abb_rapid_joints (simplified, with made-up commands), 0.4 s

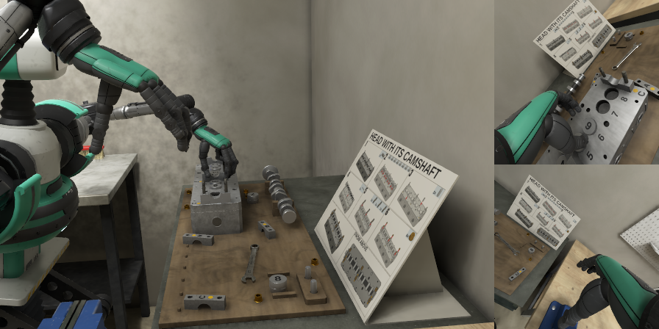R joints 137 84 -71 122 -79 106 -141, 351 -317 1214, 1 0 -100, 100 1 1, 96, tips 15 -12 123, 21 106 124, 4 106 125, -13 107 122, -28 104 102. L joints 105 96 -87 125 93 -59 6, 440 312 985, 0 -5 -100, -91 42 -2, 44, tips 14 -17 125, 24 -76 125, 6 -76 125, -10 -42 59, -22 -41 54. Torso joints 214. Base. Camera 465 -941 1341, 5 97 -26, 100 -6 -5
T_ROB_R: MoveAbsJ [137.1,84.0,-71.3,121.7,-79.4,106.1,-141.2], v10, fine, tool0;
T_ROB_R: g_MoveTo 96.0;
T_ROB_R: Set_thumb [15.0,-12.1,123.1];
T_ROB_R: Set_index [21.1,105.7,124.2];
T_ROB_R: Set_middle [4.0,106.3,125.3];
T_ROB_R: Set_ring [-12.5,106.7,121.6];
T_ROB_R: Set_little [-28.1,104.4,102.2];
T_ROB_L: MoveAbsJ [105.4,95.9,-87.2,125.4,93.2,-59.4,6.1], v10, fine, tool0;
T_ROB_L: g_MoveTo 44.1;
T_ROB_L: Set_thumb [14.3,-17.0,124.6];
T_ROB_L: Set_index [23.9,-75.9,125.4];
T_ROB_L: Set_middle [6.4,-76.1,125.1];
T_ROB_L: Set_ring [-9.9,-41.7,59.0];
T_ROB_L: Set_little [-22.0,-40.6,53.5];
Set_torso [214.4];
Set_base [0.0,0.0,0.0];

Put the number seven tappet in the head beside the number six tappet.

T_ROB_R: MoveAbsJ [136.9,84.2,-71.4,121.9,-79.5,105.9,-141.3], v10, fine, tool0;
T_ROB_R: Set_thumb [14.9,-12.0,123.1];
T_ROB_L: MoveAbsJ [105.8,88.2,-82.6,123.2,73.4,-72.7,38.5], v150, fine, tool0;
T_ROB_L: g_MoveTo 46.9;
T_ROB_L: Set_thumb [14.4,-16.1,124.6];
T_ROB_L: Set_index [23.9,-77.5,125.4];
T_ROB_L: Set_middle [6.3,-77.7,125.1];
T_ROB_L: Set_ring [-9.9,-40.7,65.1];
T_ROB_L: Set_little [-21.4,-39.5,59.0];
Set_torso [215.7];
Set_base [0.2,0.0,0.0];
